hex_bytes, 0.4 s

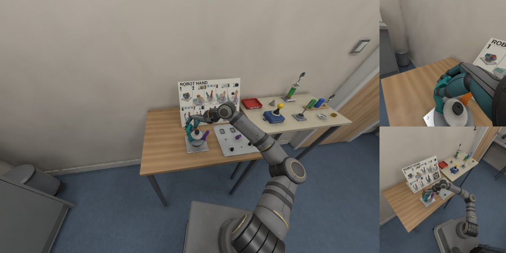R -4 478 441, -47 83 -31, -59 -3 81, 14, tips 11 28 106, 18 55 107, 4 55 108. Base. Head 9 46. Camera 637, 0 72 70, 100 0 0

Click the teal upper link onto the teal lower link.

7C57FB85A800800800FFF800800800800800800800800800800800800800800
